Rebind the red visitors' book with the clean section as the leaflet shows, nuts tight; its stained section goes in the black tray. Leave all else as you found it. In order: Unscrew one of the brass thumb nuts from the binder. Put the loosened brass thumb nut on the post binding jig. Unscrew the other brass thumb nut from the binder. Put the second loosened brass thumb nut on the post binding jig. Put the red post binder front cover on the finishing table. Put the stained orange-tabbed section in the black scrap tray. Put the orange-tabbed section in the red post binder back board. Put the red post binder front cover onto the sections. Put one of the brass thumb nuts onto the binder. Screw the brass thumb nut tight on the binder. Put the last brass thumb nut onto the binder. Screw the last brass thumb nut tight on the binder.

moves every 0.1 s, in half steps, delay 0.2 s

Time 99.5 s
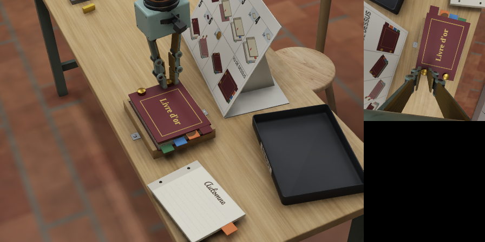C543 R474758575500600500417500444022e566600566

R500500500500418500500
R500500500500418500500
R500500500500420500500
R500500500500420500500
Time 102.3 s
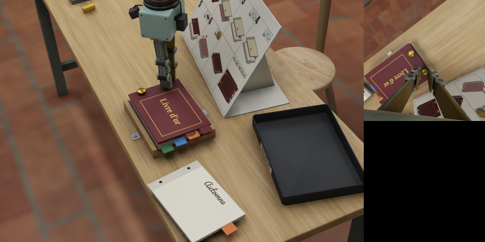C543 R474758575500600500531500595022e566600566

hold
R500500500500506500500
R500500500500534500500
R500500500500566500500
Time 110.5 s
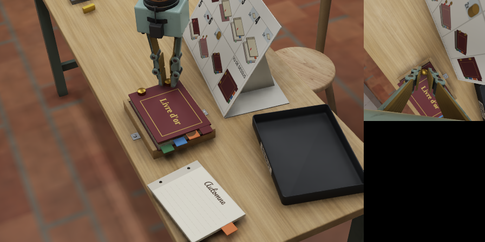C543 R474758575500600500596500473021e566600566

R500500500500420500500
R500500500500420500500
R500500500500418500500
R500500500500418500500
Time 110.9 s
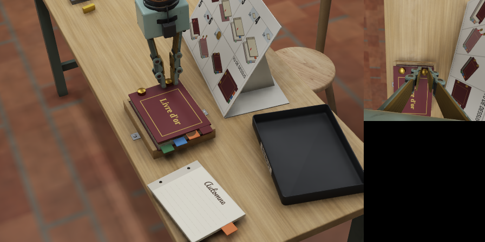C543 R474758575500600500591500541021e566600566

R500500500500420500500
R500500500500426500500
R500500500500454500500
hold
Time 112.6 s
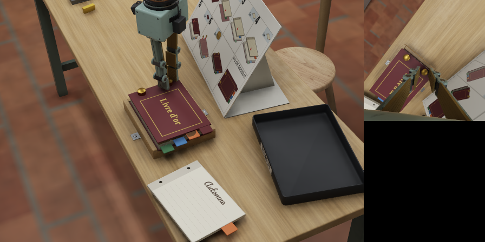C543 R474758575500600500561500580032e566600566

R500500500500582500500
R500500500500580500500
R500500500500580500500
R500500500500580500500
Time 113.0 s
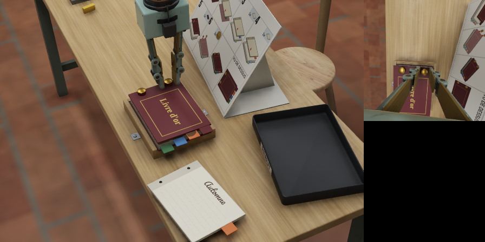C543 R474758575500600500596500529032e566600566

R500500500500580500500
R500500500500580500500
R500500500500582500500
R500500500500582500500
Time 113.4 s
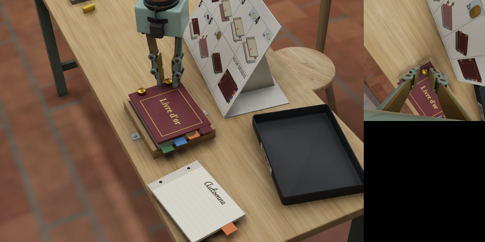C543 R474758575500600500595500468032e566600566

R500500500500580500500
R500500500500580500500
R500500500500580500500
R500500500500580500500
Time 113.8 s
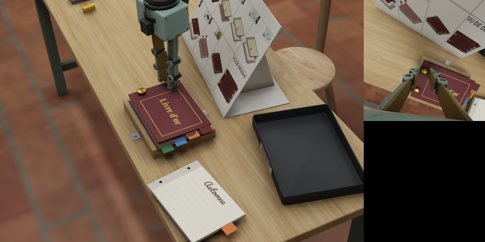C543 R474758575500600500557500418032e566600566

R500500500500580500500
R500500500500580500500
R500500500500580500500
R500500500500580500500
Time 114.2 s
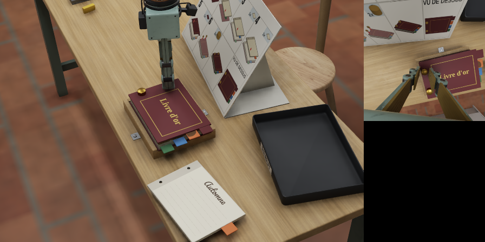C543 R474758575500600500499500400032e566600566

R500500500500580500500
R500500500500580500500
R500500500500582500500
R500500500498582500500
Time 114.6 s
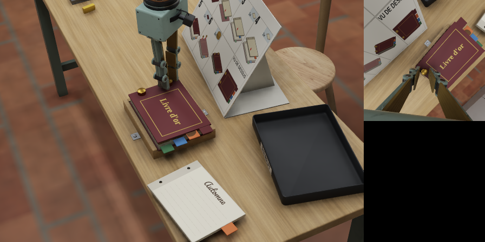C543 R474758575500600500441500419032e566600566

R500500500498580500500
R500500500500580500500
R500500498500580500500
R500500500500580500500
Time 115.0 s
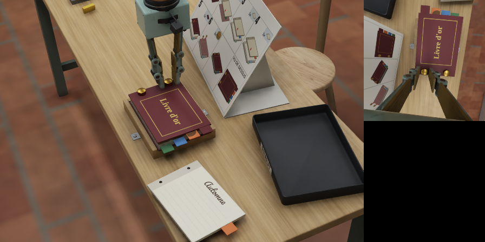C543 R474758575500600500405500470032e566600566

R500500500500580500500
R500500500500580500500
R500500500500580500500
R500500500500580500500
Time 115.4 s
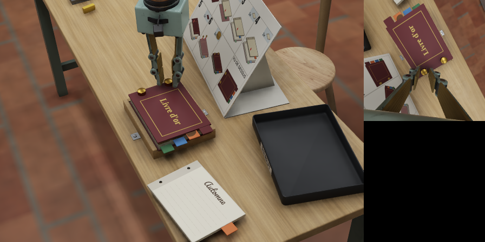C543 R474758575500600500405500531032e566600566

R500500500500582500500
R500500500500582500500
R500500500500580500500
R500500500500580500500
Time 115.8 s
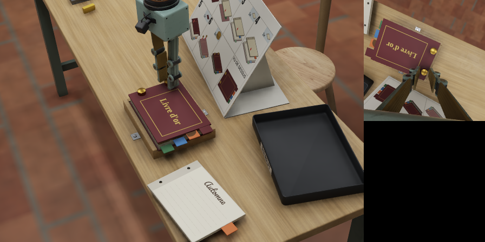C543 R474758575500600500441500581032e566600566

R500500500500562500500
R500500500500528500500
hold
hold
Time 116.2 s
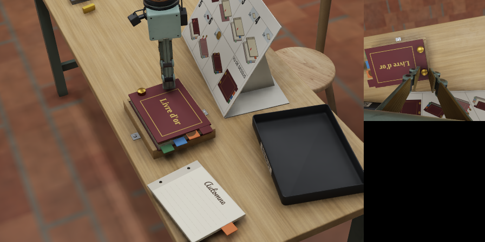C543 R474758575500600500489500599032e566600566

R500500500500500500478
hold
hold
hold
hold
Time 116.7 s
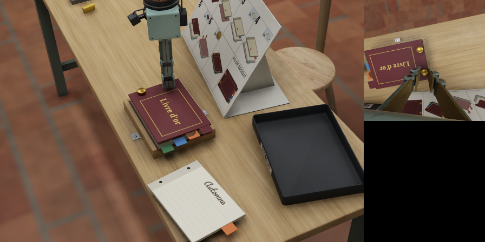C543 R474758575500600500489500599023e566600566

hold
R500500500500494500500
R500500500500464500500
R500500500500434500500
R500500500500422500500
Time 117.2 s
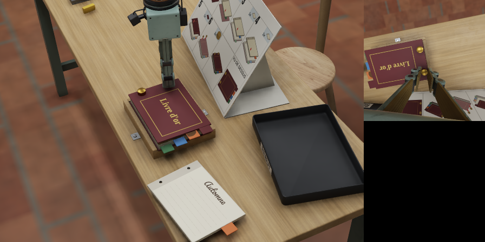C543 R474758575500600500489500599022e566600566

R500500500500420500500
R500500500500418500500
R500500500500418500500
R500500500500420500500
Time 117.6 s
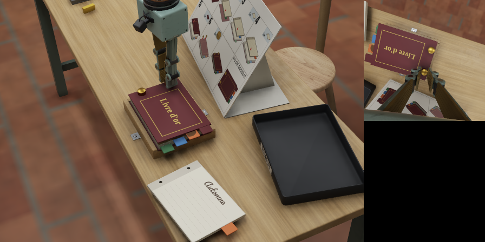C543 R474758575500600500437500578022e566600566

R500500500500420500500
R500500500500420500500
R500500500500420500500
R500500500500418500500
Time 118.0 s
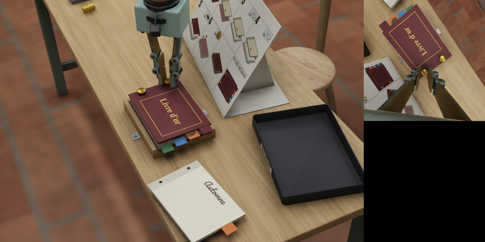C543 R474758575500600500403500526022e566600566

R500500500500418500500
R500500500500420500500
R500500500500420500500
R500500500500420500500
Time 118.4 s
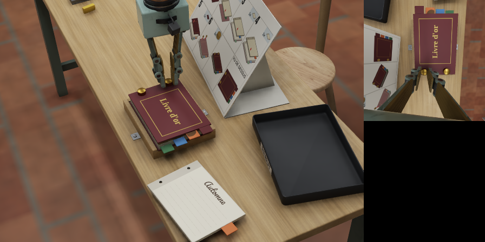C543 R474758575500600500407500464022e566600566

R500500500500420500500
R500500500500420500500
R500500500500418500500
R500500500500418500500
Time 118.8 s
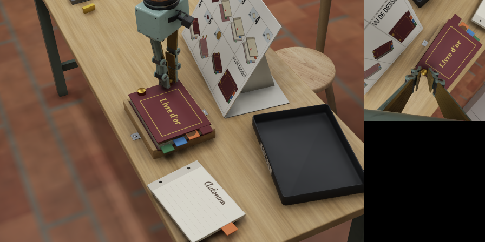C543 R474758575500600500445500416022e566600566

R500500500500420500500
R500500500500420500500
R500500500500420500500
R500500500500420500500
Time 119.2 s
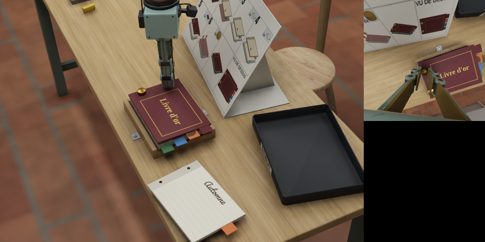C543 R474758575500600500505500400022e566600566

R500500500500418500500
R500500500500418500500
R500500498500420500500
R500500498500420500500
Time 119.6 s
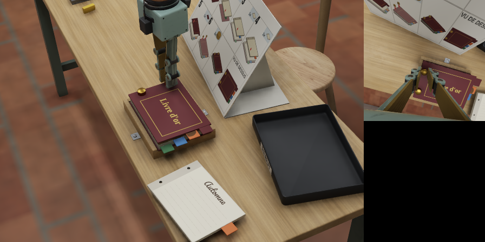C543 R474758575500600500562500422022e566600566

R500500500500420500500
R500500500500420500500
R500500500500420500500
R500500498500418500500
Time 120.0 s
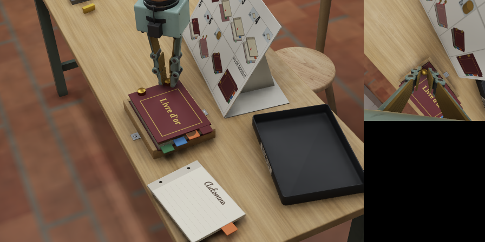C543 R474758575500600500596500473022e566600566

R500500498500418500500
R500500500500420500500
R500500500500420500500
R500500500500420500500
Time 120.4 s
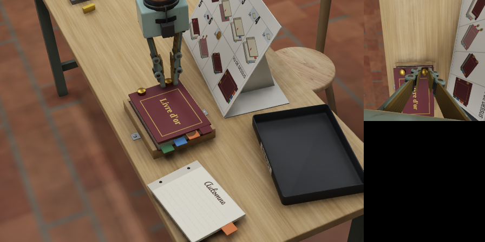C543 R474758575500600500594500535022e566600566

R500500498500420500500
R500500500500420500500
R500500500500438500500
R500500500500470500500
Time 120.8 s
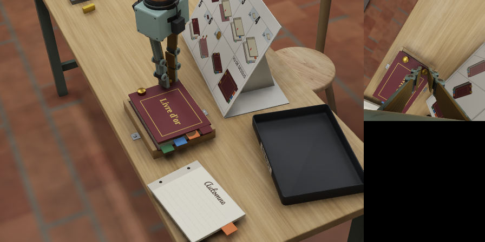C543 R474758575500600500556500583022e566600566

hold
hold
R500500500500500500510
hold
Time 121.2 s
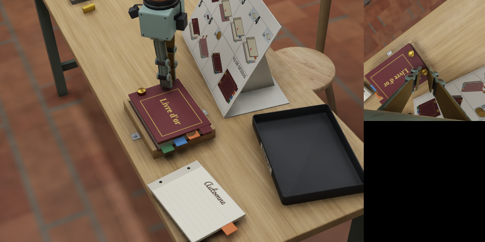C543 R474758575500600500530500595022e566600566

hold
hold
R500500500500506500500
R500500500500536500500
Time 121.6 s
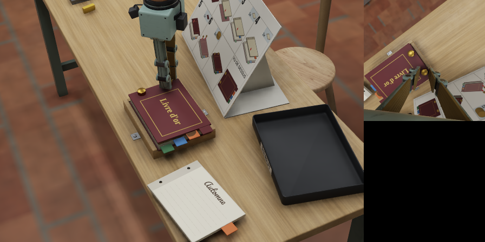C543 R474758575500600500530500595032e566600566

R500500500500566500500
R500500500500578500500
R500500500500580500500
R500500500500580500500
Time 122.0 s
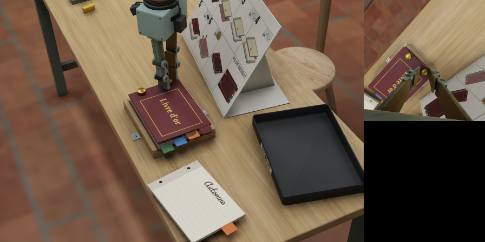C543 R474758575500600500554500584032e566600566

R500500500500580500500
R500500500500580500500
R500500500500580500500
R500500500500580500500
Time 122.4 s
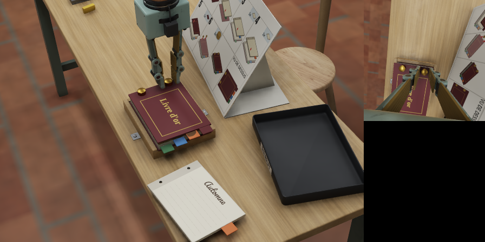C543 R474758575500600500593500537032e566600566

R500500500500580500500
R500500500500580500500
R500500500500580500500
R500500500500580500500
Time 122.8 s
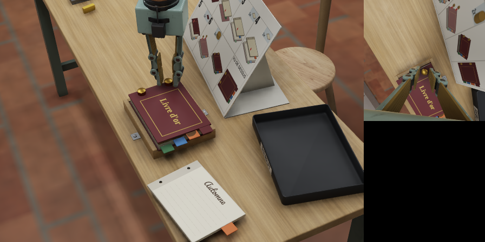C543 R474758575500600500597500476032e566600566

R500500500500580500500
R500500500500580500500
R500500500500578500500
R500500500500578500500
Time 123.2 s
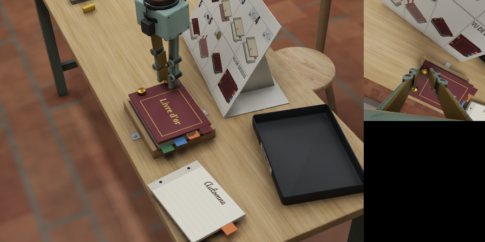C543 R474758575500600500565500424032e566600566

R500500500500580500500
R500500500500580500500
R500500500500580500500
R500500500500580500500
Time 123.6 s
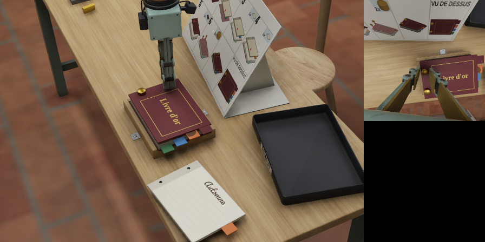C543 R474758575500600500509500400032e566600566

R500500500500580500500
R500500498500580500500
R500500498500580500500
R500500500500580500500
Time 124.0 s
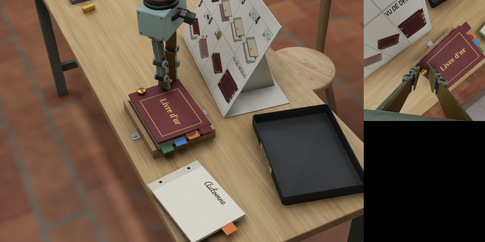C543 R474758575500600500449500414032e566600566

R500500502500580500500
R500500500498580500500
R500500500498580500500
R500500500500580500500
